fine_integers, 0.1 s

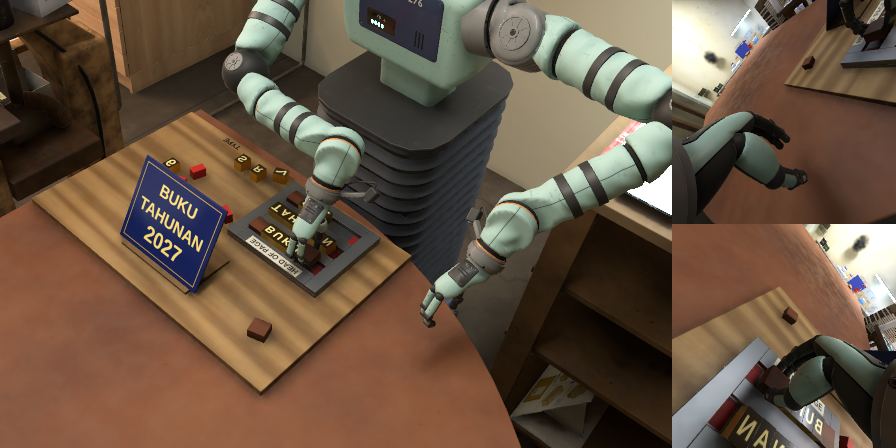R 440 103 801, -11 0 -99, 99 -1 -11, 25, tips 12 20 104, 17 57 105, 3 58 105. L 409 372 838, 0 0 -100, -97 26 0, 42, tips 13 -12 105, 18 -67 106, 3 -67 106. Base. Camera 1137 648 1771, -58 -41 -71, -64 76 9
43971,10302,80075,-21726,-21610,1179,2518,1199,1955,10432,1716,5682,10542,322,5782,10502,40898,37168,83817,-19119,24902,11,4248,1267,-1181,10473,1789,-6697,10562,338,-6681,10550,0,0,0

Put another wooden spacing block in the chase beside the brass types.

43984,10255,80047,-21726,-21612,1180,1052,1333,3392,10066,1724,4663,10287,336,5364,10368,40898,37187,83804,-19117,24899,19,4270,1277,-1177,10474,1781,-6759,10552,341,-6688,10546,1,-1,0
